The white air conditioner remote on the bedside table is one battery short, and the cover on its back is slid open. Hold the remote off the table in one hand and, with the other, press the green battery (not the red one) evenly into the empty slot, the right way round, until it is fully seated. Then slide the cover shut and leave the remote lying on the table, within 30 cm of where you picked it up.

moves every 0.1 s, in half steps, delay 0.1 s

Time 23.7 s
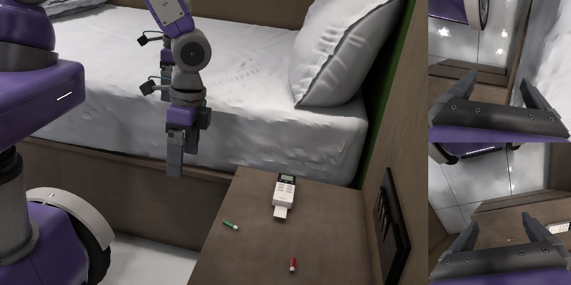C526 R493608435500600500525500597094e447491426 L480604525500600500525500597094e449477522

hold
R500506500 L500506500
R500520500e500520500 L500520500e502520501
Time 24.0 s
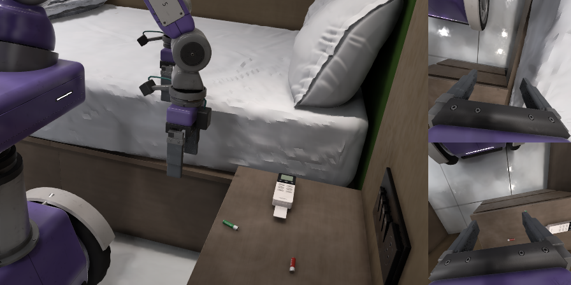C526 R493608435500600500525500597094e447491426 L480604525500600500525500597094e449477521

R500536500e500536500 L500536500e500536500
R498546499e500544500 L498546499e500544500
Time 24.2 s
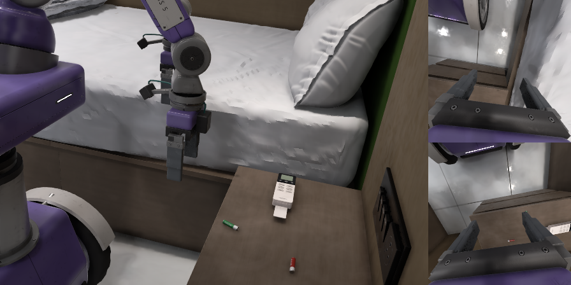C526 R493611435500600500525500597094e447493426 L480607525500600500525500597094e450479522

R500544500e500544500 L500544500e502544501
R500538500e498538499 L500538500e496538499
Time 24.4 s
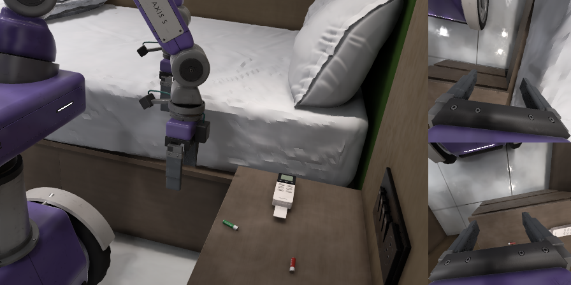C526 R493616435500600500525500597094e447498426 L480612525500600500525500597094e450484522

R500522500e496524499 L500522500e494524500
L500506500
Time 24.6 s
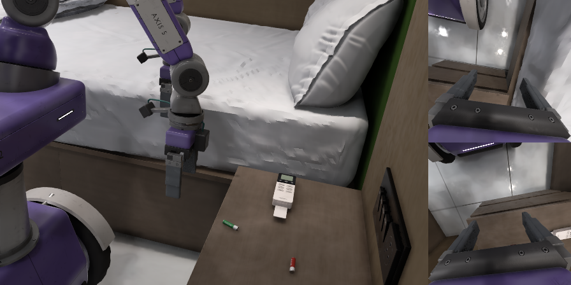C526 R493620435500600500525500597094e447502426 L480616525500600500525500597094e450488522

hold
hold
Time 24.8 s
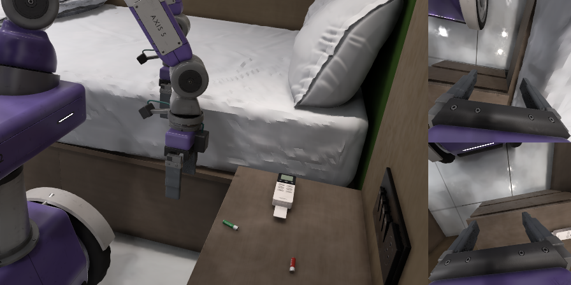C526 R493620435500600500525500597094e447503426 L480616525500600500525500597094e449489522

hold
hold
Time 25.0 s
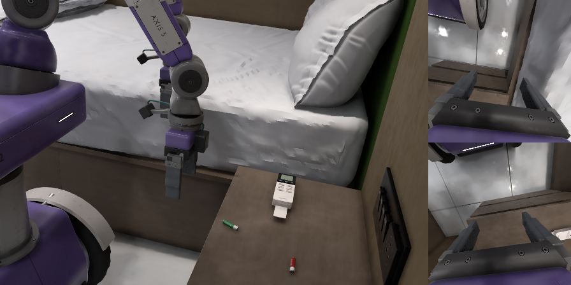C526 R493620435500600500525500597094e447503426 L480616525500600500525500597094e449489522

R512512508502504499465 L512504495500506500500
R527526516504510499460 L528510487502516499496
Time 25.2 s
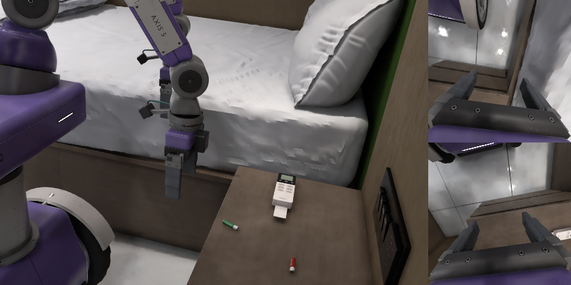C526 R494620435500600500525500597094e447503426 L480616525500600500525500597094e449489522

R546548527509518498460 L553520475503530497500
R565566541513524497460 L576526465505542495493
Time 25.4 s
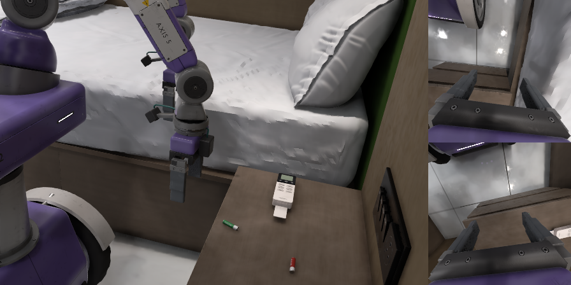C526 R497624437501600502530498595087e449506427 L484618523501600501533499594094e451491521

R576580548516528496460 L588532458505550495500
R580582549518532495460 L596534454505554495491
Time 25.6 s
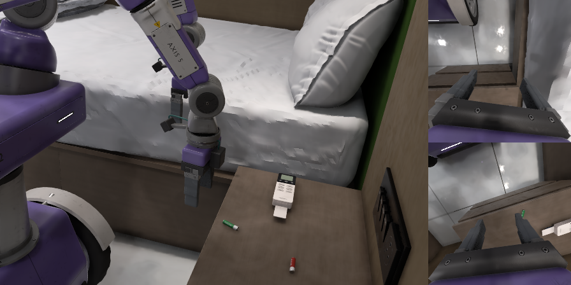C526 R505632442502600507539492592058e453515427 L493621519503600503549496587090e457494519

R580580549518532495468 L597534457505556495500
R574574546516528496500 L598532455506556493500
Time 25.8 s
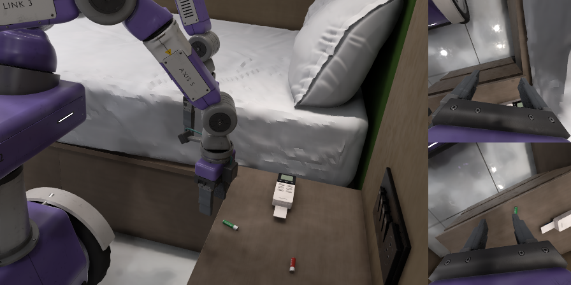C526 R514641447505599514550486586054e457528427 L504625514505600504566494575085e463499516

R555556534511520497500 L598532455506556493500
R536534520507512496500 L598534455506556493496
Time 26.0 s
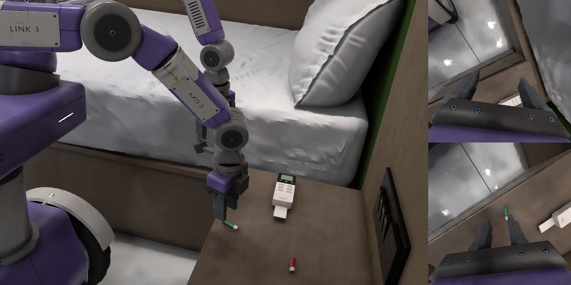C526 R521649452507598518557482580028e459542426 L514628509508600505580491559085e468505514

R520514510505506497500 L598534455506554493500
L598534455506554493500
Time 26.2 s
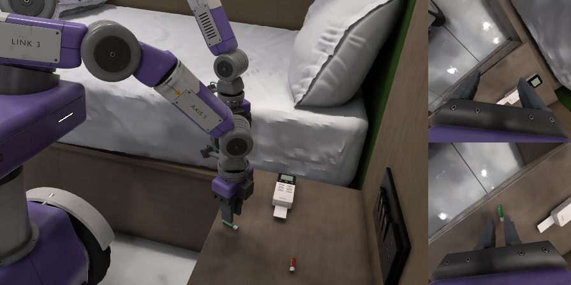C526 R524651454509598520560479577022e459551426 L525632504511599505591488541081e473513512

L596532454506556493500
L596532454506554493497
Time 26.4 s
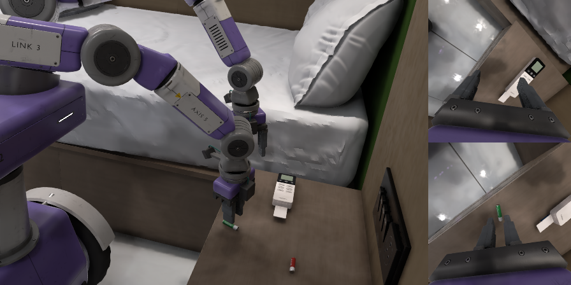C526 R524651454509598520560479577022e459552426 L536636499514599504597486521081e477521510

L593532457506552493500
L584530461505548495500
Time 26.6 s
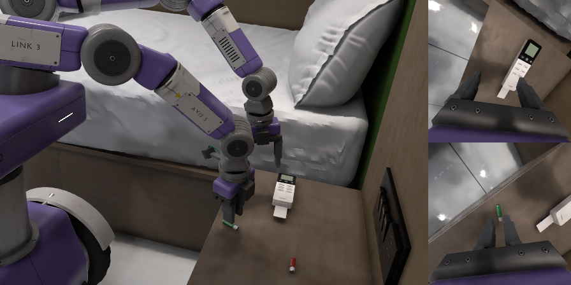C526 R524651454509598520560479577022e459552426 L546639494516599503599484501078e480530507

L561522474504534495500
L538512484501520496500
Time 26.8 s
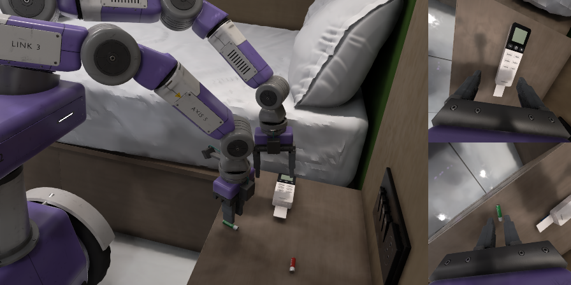C526 R524651454509598520560478577022e459552426 L554643490518598502597483484078e483541503

L519504493501510498500
R500502500
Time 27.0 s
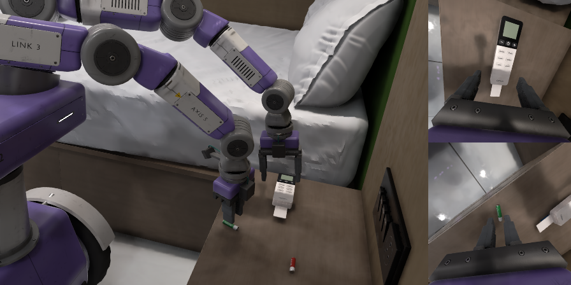C526 R524651454509598520560478577022e459552426 L558643489519598501596482478078e483546501

hold
L500500500
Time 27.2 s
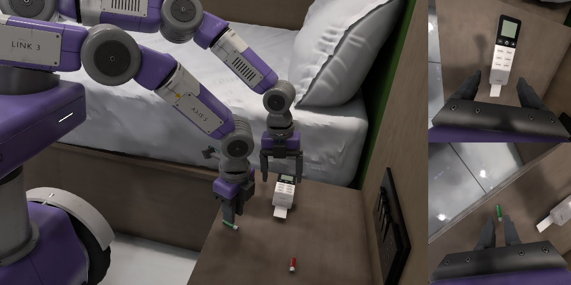C526 R524652454509598520560478577022e459552426 L558644488519598501596482477078e484548500

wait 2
R499506502 L502506499
R501514504500500500497 L504516499501500498494
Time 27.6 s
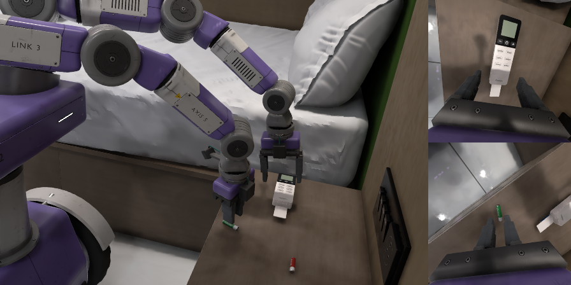C526 R524652454509598520560478577022e459552426 L558644488519598501596482477078e484547500

R505526505 L506530500
R506534508 L510540503502500499492
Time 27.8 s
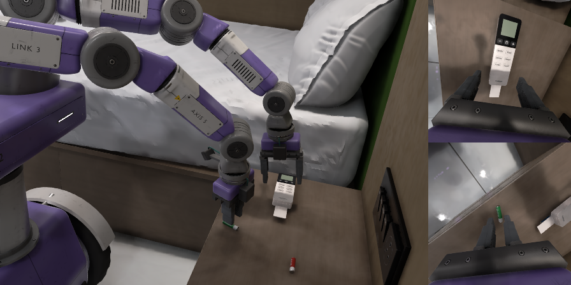C526 R524653454509598520560479577022e459555426 L558645488520598501596481477078e484549500

R502534507500500500497 L510546501
R501526504 L510544501
